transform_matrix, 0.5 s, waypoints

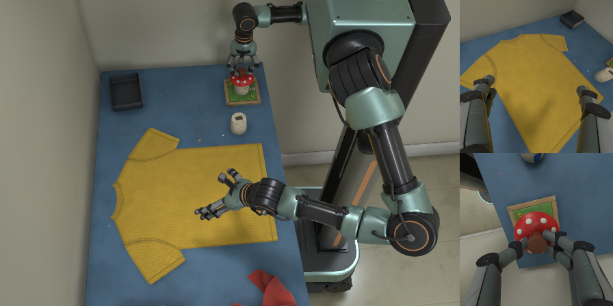R 272 -297 111, 0 0 -100, 100 -9 0, 17, tips 0 -18 144, 12 17 145, -12 15 145. L 360 241 187, 54 -45 -71, -54 -83 12, 126, tips 0 75 145, 12 -74 147, -12 -74 147. Base. Camera 348 899 1321, -2 -57 -82, -100 1 1
right matrix: 0.086 0.996 -0.004 0.272 0.996 -0.086 0.003 -0.297 0.002 -0.004 -1.000 0.111; gripper: 0.017; thumb: 0.000 -0.018 0.144; index: 0.012 0.017 0.145; middle: -0.012 0.015 0.145
left matrix: 0.647 -0.540 0.538 0.360 -0.316 -0.833 -0.455 0.241 0.694 0.124 -0.710 0.187; gripper: 0.126; thumb: 0.000 0.075 0.145; index: 0.012 -0.074 0.147; middle: -0.012 -0.074 0.147
base: 0.000 0.000 0.000

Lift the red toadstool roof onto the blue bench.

right matrix: -0.779 0.627 -0.004 0.272 0.627 0.779 -0.002 -0.297 0.002 -0.004 -1.000 0.111; gripper: 0.002; thumb: 0.000 -0.006 0.140; index: 0.012 0.007 0.143; middle: -0.012 0.007 0.143
left matrix: 0.647 -0.540 0.538 0.360 -0.316 -0.833 -0.455 0.241 0.694 0.125 -0.710 0.187
